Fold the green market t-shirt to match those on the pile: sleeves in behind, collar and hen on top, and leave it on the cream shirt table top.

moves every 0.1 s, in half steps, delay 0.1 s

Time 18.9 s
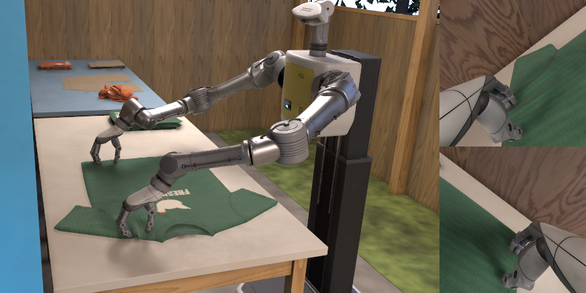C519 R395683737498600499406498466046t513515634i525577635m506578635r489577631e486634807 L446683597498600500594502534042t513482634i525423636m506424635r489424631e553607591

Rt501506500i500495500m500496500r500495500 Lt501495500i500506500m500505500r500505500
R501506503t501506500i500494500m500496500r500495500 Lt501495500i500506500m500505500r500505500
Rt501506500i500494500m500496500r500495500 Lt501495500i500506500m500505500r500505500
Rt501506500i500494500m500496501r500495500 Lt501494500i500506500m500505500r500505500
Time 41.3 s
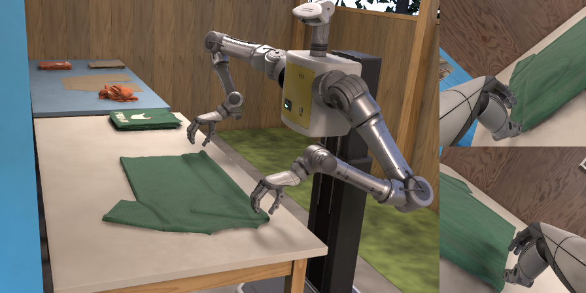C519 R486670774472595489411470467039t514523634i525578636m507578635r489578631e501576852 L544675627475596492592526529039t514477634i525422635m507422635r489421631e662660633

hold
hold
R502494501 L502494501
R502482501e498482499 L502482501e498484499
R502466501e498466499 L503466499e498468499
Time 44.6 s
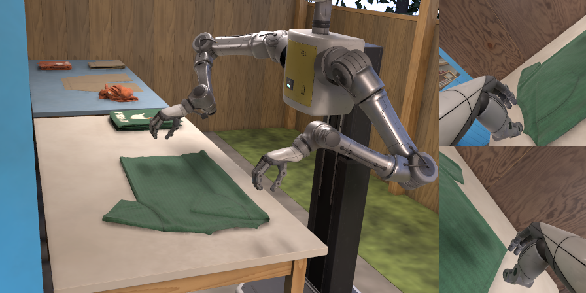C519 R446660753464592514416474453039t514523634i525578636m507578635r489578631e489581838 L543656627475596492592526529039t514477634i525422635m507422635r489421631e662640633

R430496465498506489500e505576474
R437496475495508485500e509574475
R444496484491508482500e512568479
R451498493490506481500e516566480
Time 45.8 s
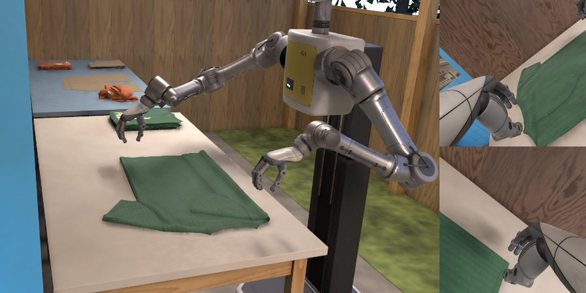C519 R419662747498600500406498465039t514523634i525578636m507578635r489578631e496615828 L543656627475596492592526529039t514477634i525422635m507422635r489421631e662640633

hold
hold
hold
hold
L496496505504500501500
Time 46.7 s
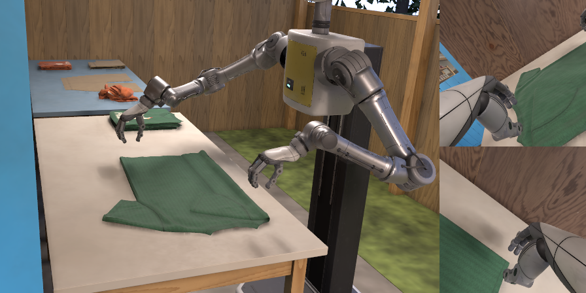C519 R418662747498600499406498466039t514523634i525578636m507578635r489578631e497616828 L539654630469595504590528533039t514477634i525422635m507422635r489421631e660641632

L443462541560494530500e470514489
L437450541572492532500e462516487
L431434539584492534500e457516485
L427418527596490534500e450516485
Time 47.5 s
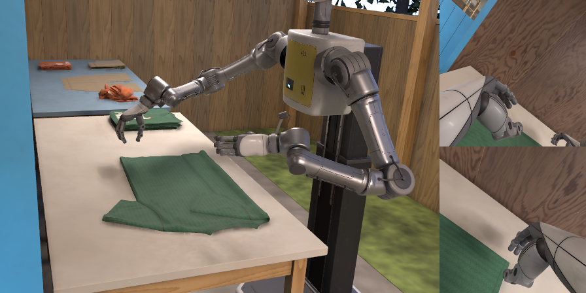C519 R418662747498600499406498466039t514523634i525578636m507578635r489578631e497616828 L508621642432510573573494568038t514477634i525422635m507422635r489421631e643647626

L425430382651478524500e425514484
L426464351656476521500e422512485
L427504330660474521500
L426546325664472518500
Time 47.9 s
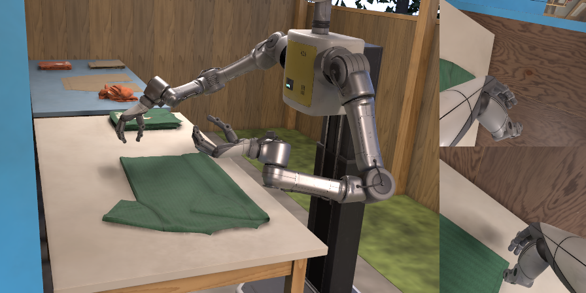C519 R418662747498600499406498466039t514523634i525578636m507578635r489578631e497616828 L493606618429440537570445546038t514477634i525422635m507422635r489421631e627650622

L426570349662474517500e415482457
L424574390655480517500e414472448
L423562441646488520500e412466448
L420548487638494519500e412458448
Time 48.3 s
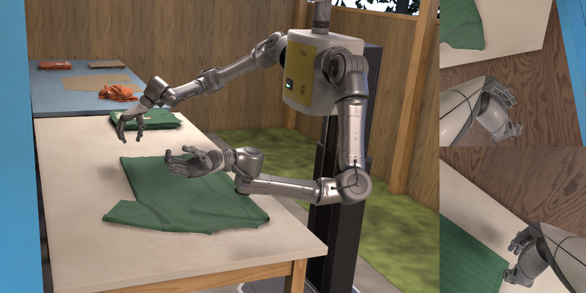C519 R418662747498600499406498466039t514523634i525578636m507578635r489578631e497616828 L475620581441447439578442475038t514477634i525422635m507422635r489421631e609649618

L419538518631496519500e414452450
L423534537624494514500e415448453
L430534547618490508500e419446459
L440534557612488501500e424444463
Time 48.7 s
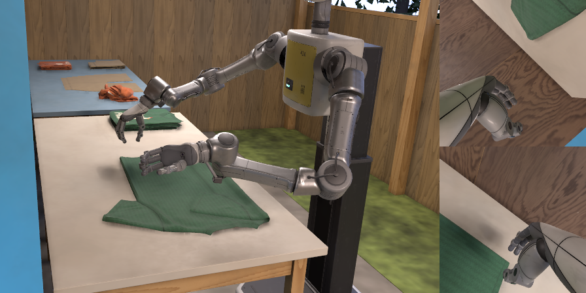C519 R418662747498600499406498466039t514523634i525578636m507578635r489578631e497616828 L458632584448513416585494447038t514477634i525422635m507422635r489421631e591641609

L453532560603482498500e429442466
L465530562594478493500e436442471
L475526559587474488500e439442474
L483524555577472485500e444444478
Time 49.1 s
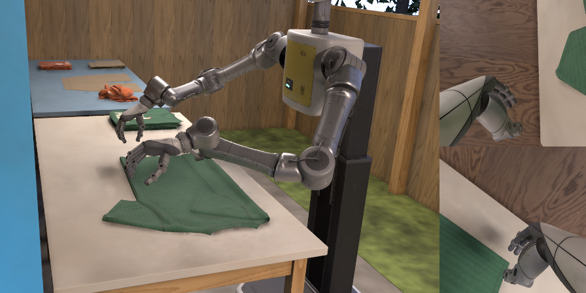C519 R418662747498600499406498466039t514523634i525578636m507578635r489578631e497615828 L449642597461569440592525469038t514477634i525422635m507422635r489421631e577630602

L492518548567468485500e452446481
L499514544558466485500e457450485
L504512537550468484500e462454489
L506508532544470484500e465458492
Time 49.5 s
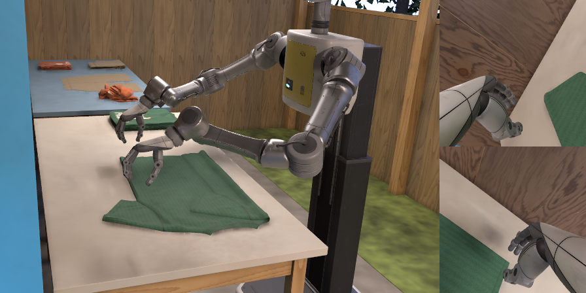C519 R418662747498600499406498466039t514523634i525578636m507578635r489578631e497616828 L448648609481594472598521504038t514477634i525422635m507422635r489421631e567618598

L508504524535472485500e470462494
L510502519526474486500e474468495
L510500514520478490500e480476497
L507500511515484493500e484480498
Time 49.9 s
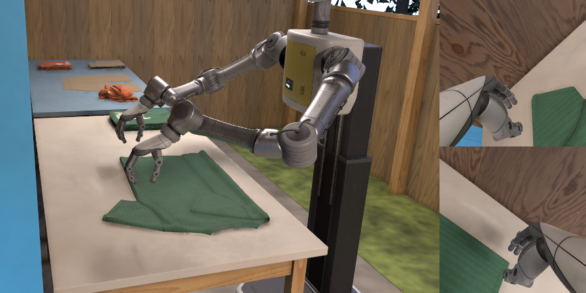C519 R418662747498600499406498466039t514523634i525578636m507578635r489578631e497615828 L449649614494600493596507528038t514477634i525422635m507422635r489421631e561610596

L506498508510490495500e487486500
Le491492501
L504498501503498499500
hold
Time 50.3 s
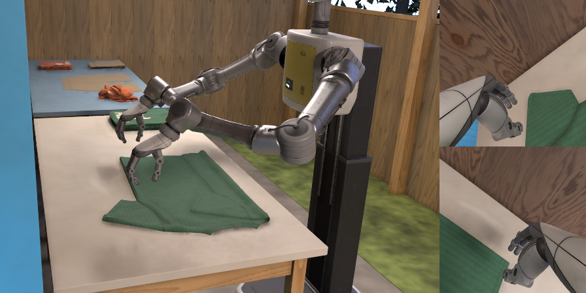C519 R418662747498600499406498466039t514523634i525578636m507578635r489578631e497616828 L450649616498600499594503534038t514477634i525422635m507422635r489421631e560607595

hold
R500502500i500498500r500499500 L492504499m500501500
R498506499t501504500i500495500m500496500r500496500 L481508500t501497500i500503500m500504500r500504500
R494510500t501505500i500495500r500495500 L474512501t501496500i500504500m500505500
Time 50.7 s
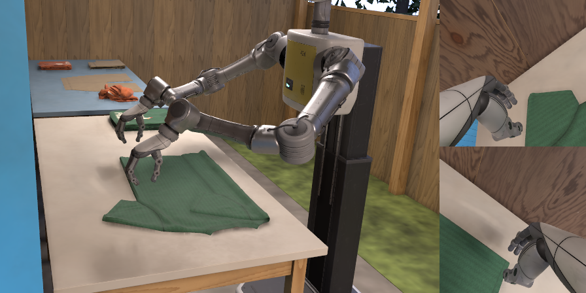C519 R418662747498600499406498466038t514523634i525577636m507578635r489578631e497616828 L449650616498600500594502534038t514476634i525422635m507423635r489421631e559607596

R494510500m500496500r500496500 L471514503i500504500m500504500r500505500
R494512500t500503500i500497499m500499500 L469518504t500499500i500501500m500501500
R494516500499500502500t501512497i499492498m500497499 L464524504t500492498i500504499m500503499
R494520500t500501500i499500500m500498500 L461530503497500501500t500500501i500501500m500501500
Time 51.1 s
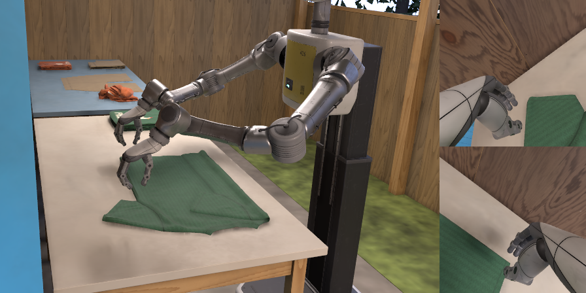C519 R416665747498600499406498466027t515529634i525571635m507574635r489573631e497617827 L442654616498600500594502534030t515473634i525426635m507427635r489427631e554608600

R494524500t500505499i500498500m500498500 L457534502t500501500
R494524500t499495502i501504501m500500501 L459540502t500490498i500505499m500503499
R494526500 L461542503t500499500i500501500m500499500
R496526499t499496501 L465544503
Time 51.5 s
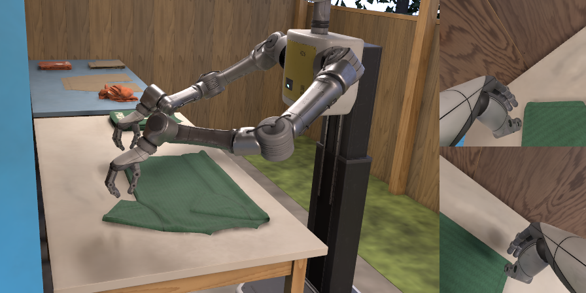C519 R414671747498600499406498466023t515532634i525570635m507572635r489573631e497619825 L433662617499600499594502534020t516466633i525430634m507430635r489427631e546610607

R498524499i500501500 L471546503m500498501
R500522500 L478544501
R500520500 L481540500
R501516498 L485536501
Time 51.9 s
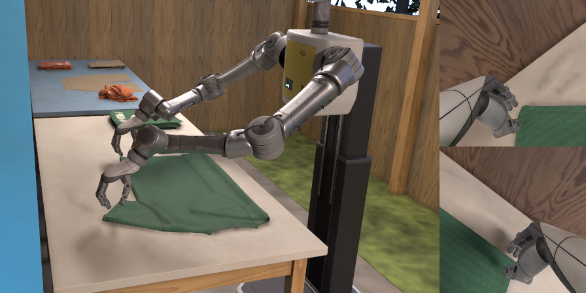C519 R413676747498600499406498466027t515529634i525572635m507572635r489573631e498621823 L427671617499600499594502534026t515470634i525428635m507428635r489427631e540613616

R501514498 L489532502
R503512499 L494526500
R503508499 L496520499
R502502501 L500512500
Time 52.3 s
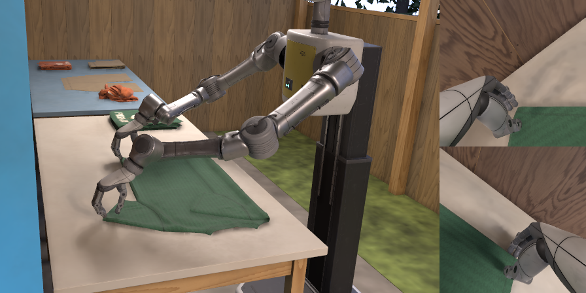C519 R413680747498600499406498466027t515529634i525572635m507572635r489573631e499623822 L423679617498600499594502534026t515470634i525428635m507428636r489427631e537614622

hold
hold
hold
R503498499 L506500502
R504502499 L509502505
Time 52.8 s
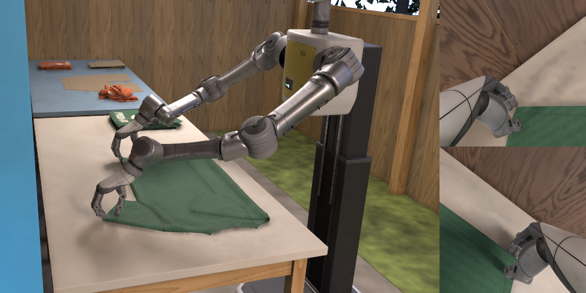C519 R413680747498600499406498466027t515529634i525572635m507572635r489573631e499623822 L423680617498600499594502534026t515470634i525428635m507428636r489427631e536615623

R504504499 L512504508
R506504502 L514504509
R506502502 L511502510502500501500
R504502499500498500500 L508502507e498498499
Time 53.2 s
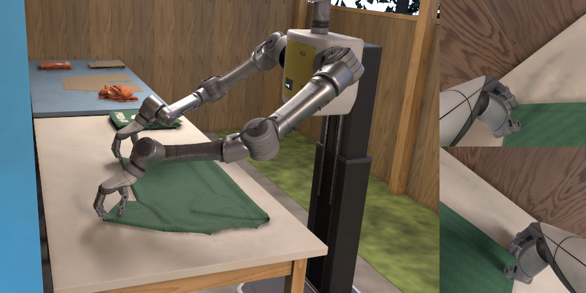C519 R414681747498600499406498466027t515529634i525572635m507572635r489573631e499624822 L424682619498600499594502534026t515470634i525428635m507428636r489427631e538616623

hold
L504498501
hold
hold
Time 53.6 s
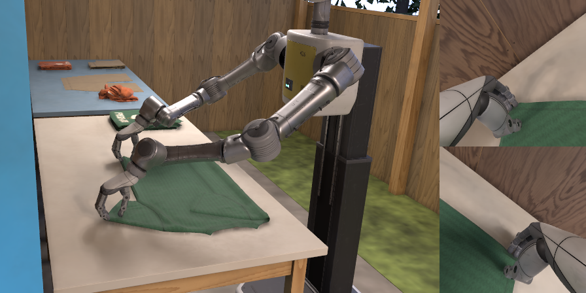C519 R414682747498600499406498465027t515529634i525572635m507572635r489573631e499624822 L425682620498600499594502534026t515470634i525428635m507428636r489427631e538616621

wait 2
R502500501 L503500499
R502502501 L503504499
R503504499 L504506501
R503506499 L504506501
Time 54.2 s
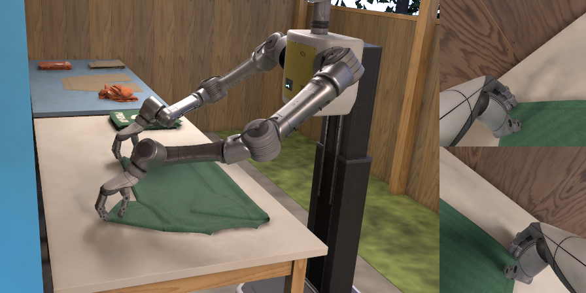C519 R414683747498600499406498465027t515529634i525572635m507572635r489573631e500624822 L425683620498600499594502534026t515470634i525428635m507428636r489427631e538617622

R503506499 L504506501
R503506499 L502508501t500501500
R503508499 L503508499
Li500499501
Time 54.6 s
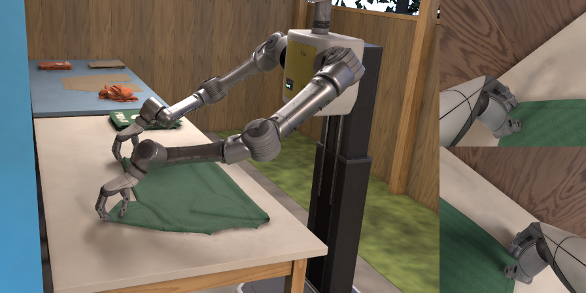C519 R414683747498600499406498465026t515529634i525572635m507572635r489573631e500625821 L425683620498600499594502534026t515470634i525428635m507428635r489427631e538617623

R503506499
Lt500501501
hold
Li501498500
Rt500499500
hold
Lt500502500
Rt500503500i500497500m500496500r500496500 L504508499t501497500i500503500m500504500r500503500
R504506499t501504500i500495500m500495500r500495500 L506508500t501495500i500505500m500505500r500504500
R506506500i500495500m500494500r500495500 L508508501m500506500r500504500
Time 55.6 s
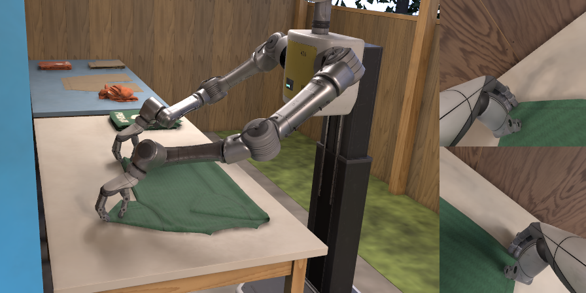C519 R414683747498600499406498465025t515530634i525571635m507571636r489572631e499625821 L425683620498600499594502534025t515470634i525428635m507429636r489428631e537617623

R506506500t501504500i500495500m500494500r500495500 L508506501t501495500i500505500m500506500r500504500
R506506500i500495500m500494500r500495500 L508506503t501496500i500505500m500506500r500504500
R508506501t501503501i500495500m500494500r500495500 L506508502t501496500i500505500m500506500r500505500
R508506501t501504501i500495500m500494500r500495500 L508508503t501496500i500505500m500506500r500505500
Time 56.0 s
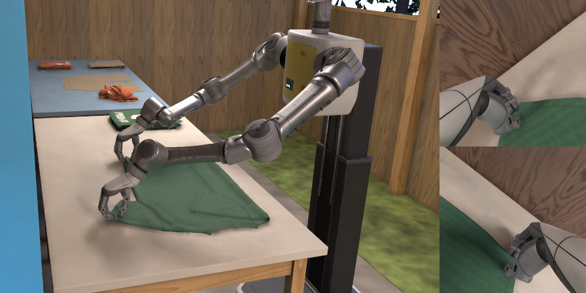C519 R414683748498600499406498465016t516533634i525566635m507564636r489566631e500625822 L426683620498600499594502534015t516466634i525434635m507435636r489433631e539617622

R508506501t501504500i500495500m500494500r500495500 L508508501t501495500i500505500m500506500r500505500
Rt501505500i500494500m500494500r500494500 L508506501t501495500i499506500m500506500r500505500
Rt501505500i500494500m500494499r500494500 Lt501495500i499506500m500506500r500505500
Rt501505500i500494499m500494499r500494500 Lt501495500i500506500m500505500r500505500
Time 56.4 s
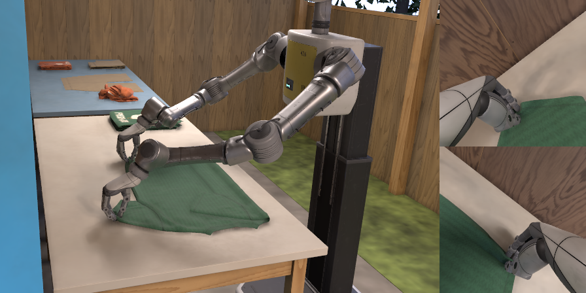C519 R416683748498600499406498465003t516538634i525558636m507556636r489558632e501625822 L427683621498600499594502534002t517461635i525441636m507444636r489440631e539618621

Rt500503499i499497499m500498499r500495500 Lt501494500i500507499r500505500
R503506499t502518494i497490496m499493497 Lt501493499r500505500
Rt504532486i495482492m499489494 Lt501489497i498507498m499505498r500504500
Rt506541479i494477489m498486492 L503506499t503474489i496514494m499509495
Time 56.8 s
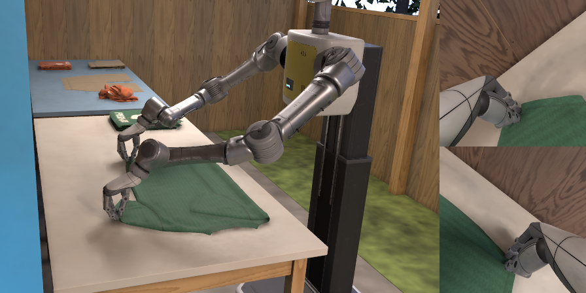C519 R416683748498600499406498465000t517539635i525555636m507555636r489552632e501625822 L427683621498600499594502534000t517459636i526446636m507447637r489446631e540618621

Rt506541479 Lt505461480i494522489m498512492
Rt506541479 Lt506459477i493523488m499511493
Rt506542479m496485492 Lt505463479i493520489m498508495
Rt506542479 Lt505464480
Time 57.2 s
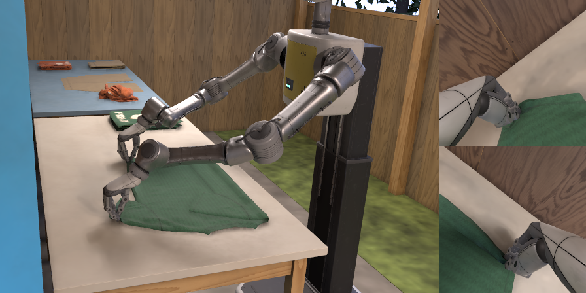C519 R416683748498600499406498465000t517539635i526553635m509555636r489551632e501625822 L427684621498600499594502534000t518453634i525448635m507452633r489449631e540618621

Rt506541479 Lt504466481
Rt505540479i493478489 Lt504467481
Rt505540479 Lt504467481
Rt505540479 L502502501t504468481
R503502503t505540479 L502494501t504468481
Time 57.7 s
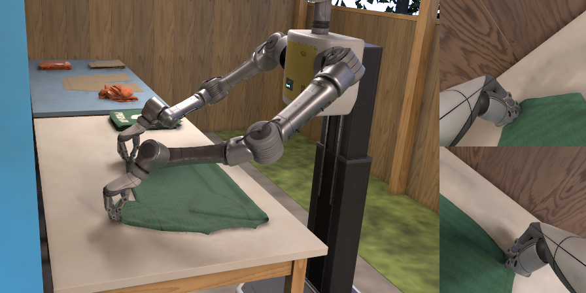C519 R416683748498600499406498465000t517541635i526554636m505554636r489551632e501625822 L427684621498600499594502534000t519450633i527446636m505456631r489449631e540618621

R503498503t505540479 L504480501t504468481
R503492503499502502500t505540479 L506466500499500502500t504468481
R506486502501502504500t505539479 L510458501499500504500t504468482
R506484502501500504500t505539480 L514454503499500504500t504468482
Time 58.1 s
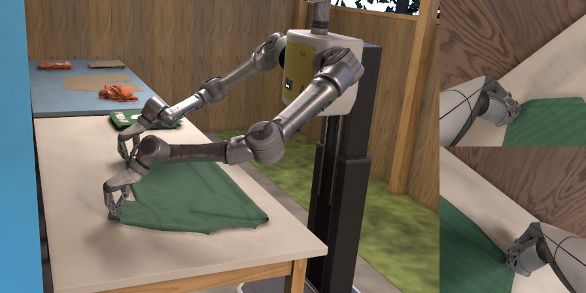C519 R416682748497600499406497466000t517542634i526554636m505553636r489551632e501625823 L427679621497600499594503534000t519449632i527445636m505457631r489449631e541617619

R506482502499500504500t505539480 L514450503499502504500t504468482
R508480501499500504500t505539480 L518448504499502504500t504469482
R510480501499500504500t505538479i493477488 L525446507499500504500t499506502i498500499m501488505r500496500
R511480504498500506500t505538479 L534444512499500504500e521488469
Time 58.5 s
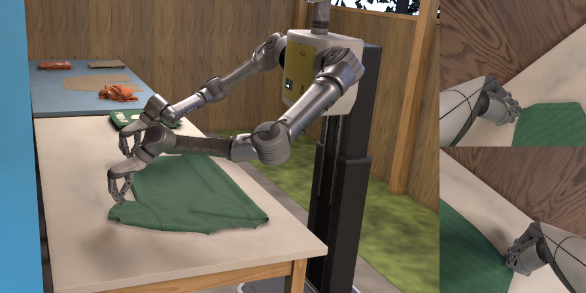C519 R417679748494600498406494466000t517543634i526554636m505553636r489551632e502625825 L430668622494600498594507534000t519449633i527445636m505457631r489449631e545616613

R515478505498500506500t505538479 L540440512499500504500t500495498i497507497m501493503
R517476506498500506500t505538479 L550440515499500504500t501483493i496514495m500499500
R519478507498500506500t505538479 L557444518498500506500t501487494i496513495m500499500
R521482507498500506500t505538479 L562448522498500506500t501497498i498507497m500496502
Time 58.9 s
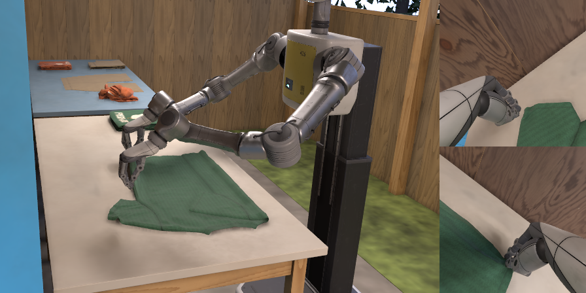C519 R419675749491600497406490466000t517543634i525554636m505553636r489551632e504625828 L438658624490599496594510534000t519449633i526442636m506451632r489445631e551614605

R523482508498500506500t505538479 L564454523499500504500t499503500i499504499m500495503
R523484508498500506500t505538479 L566462523499500504500t500503500e535496474
R521486507498500506500t505538479 L567468521499500504500
R521490507499500504500t505538479 L564476523
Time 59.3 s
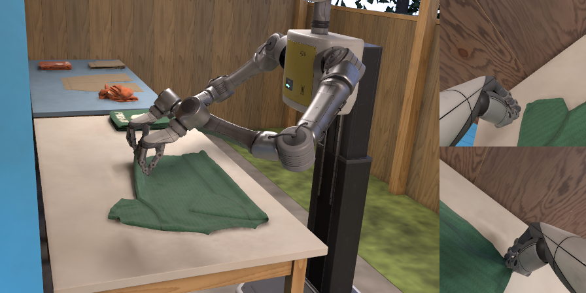C519 R423671751486599495407485466000t517543634i525554636m505553636r489551632e508625832 L453647629485599494593516534000t518451632i526442637m506451632r489445631e560614599

R519492507499500504500t505538479 L560482521499500502500
R519494507499500504500t505538479 L555486519499500504500t500501500i499503499m500495503
R517496506499500504500t505538479 L549492517
R515496505499500504500t505538479 L545494516499500502500t500501500
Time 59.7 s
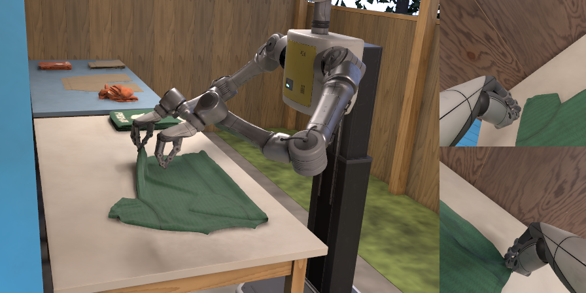C519 R427670753483598494407482467000t517543634i525554636m505553636r489551632e512626835 L465643634482598494592519534000t518452632i526443637m506451633r489445631e568616596

R513498505t505538479 L542494513t500501500m500495502
R511496504499500502500t505538479 L531496509t500501500i500502499
Rt505538479 L515498505
Rt505538479 L504500501500500500500
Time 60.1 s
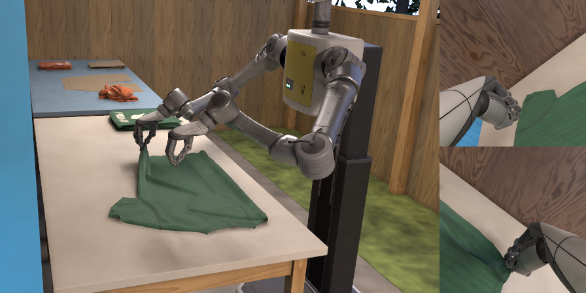C519 R429669753481598494408480467000t517543634i525554636m505553636r489551632e514627837 L472642636481598493592520533000t518454633i526444636m506447635r489445631e573618595

Rt505538479
Rt505538479
Rt505538479
Rt505538479 Lm501500500
Rt505538479 Lm500501500
Rt505538479 L494500498t499505501i501496501m500495501r500495501e492492499
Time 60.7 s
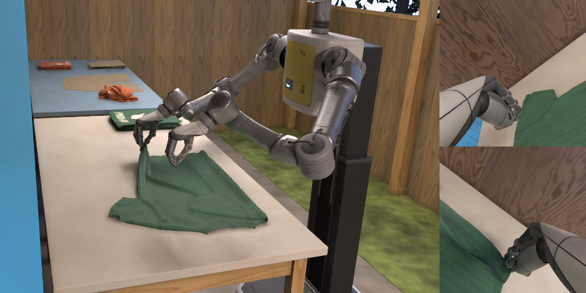C519 R429669753481598494408480467000t517543634i525554636m505553636r489551632e514627837 L472642636482598493592520533000t518454633i526444636m506446635r489445631e573618595

Rt505538479 L482504496501500498500t497518501i502484502m501484501r500484501
Rt505538479 L475508493t495527501i500477501m501472501r500474500
Rt505538479 L472510494501500496500t496524500i499480500m500480500
Rt505538479 L468512493501500496500t498513500i498486498m500486499r500487499
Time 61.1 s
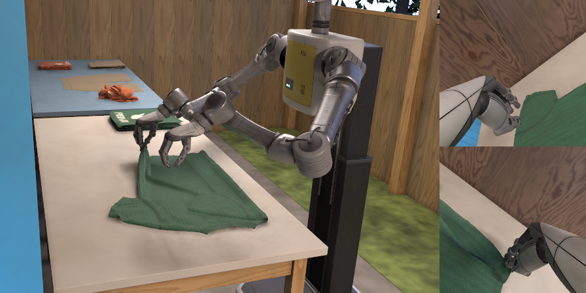C519 R429669754481598494408480467000t517543634i525554636m505553636r489551632e514627837 L468644635483598494592519533025t515470634i528429638m507430636r489429632e571617595

R502498501t505538479 L463514491501500496500
Rt505538479 L457520489501500496500i499497499m500497500
Rt505538479 L453524488501500496500
Rt505538479 L450528486501500496500t500499500i499501500
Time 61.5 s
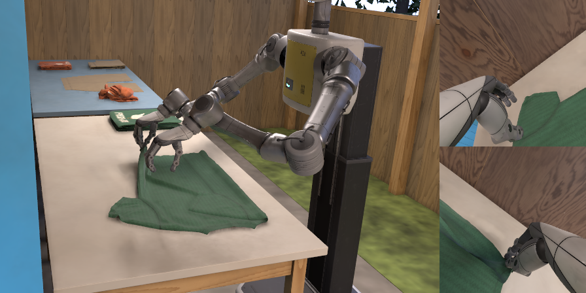C519 R429669754481598494408480467000t517543634i525554636m505553636r489551632e514627837 L460647633486599495593515534051t513483634i526415636m507416635r489416631e565617598

Rt505538479 L447532488502500494500
Rt505538479 L445536487502500494500e458494523
Rt505538479 L445540487504500495500
Rt505538479 L447540488504500495500
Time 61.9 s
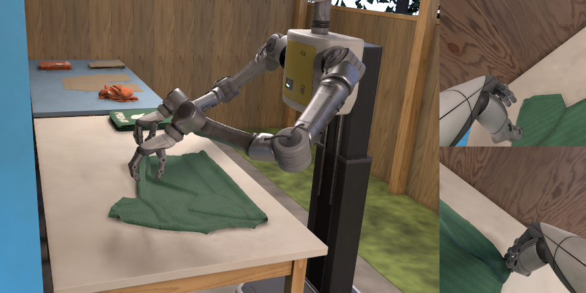C519 R429669754481598494408480467000t517543634i525554636m505553636r489551632e514627837 L448655631491600496594510534050t513483634i525416636m506416636r489416631e557616602

Rt505538479 L450542486501500496500
Rt505538479 L455546488501500496500
Rt505538479 L461546490501500496500
Rt505538479 L471544492501500498500
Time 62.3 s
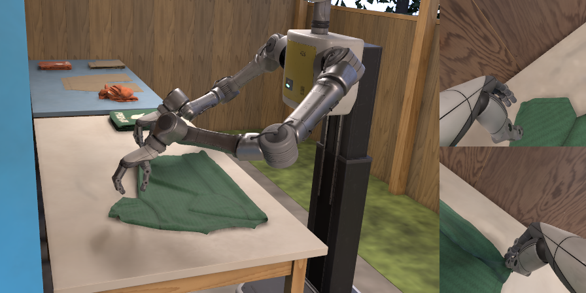C519 R429669754481598494408480467000t517543634i525554636m505553636r489551632e514627837 L437664628496600499594504534050t513483634i525416636m506416636r489416631e549616609

Rt505538479 L481540493501500498500
Rt505538479 L489538494
Rt505538479 L493534495
Rt505538479 L497532497
